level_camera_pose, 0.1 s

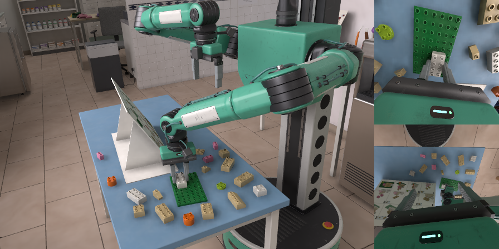R 45 319 1006, 0 100 0, 56 0 -83, 110. L -62 618 882, 1 100 -1, -98 1 -20, 30. Base. Camera 645, -3 43 90, 100 6 0
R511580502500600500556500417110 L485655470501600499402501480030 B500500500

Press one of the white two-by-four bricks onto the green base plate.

R511580501 L485655471501600500402501480021
